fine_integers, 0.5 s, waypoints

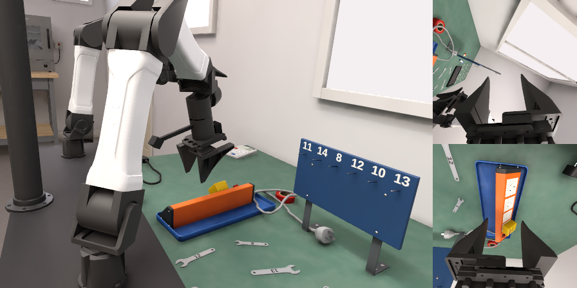R 320 -41 133, 24 7 -97, -15 99 3, 69. L 535 238 332, 51 -86 2, 47 30 83, 65. Camera 11 -703 424, 47 84 -28, 88 -47 6
32022,-4056,13299,-2151,28832,738,6899,53519,23770,33234,13058,8277,-413,6520

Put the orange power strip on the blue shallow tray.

32081,-4083,14258,-2155,28880,677,6894,53519,23770,33234,13058,8278,-415,6517
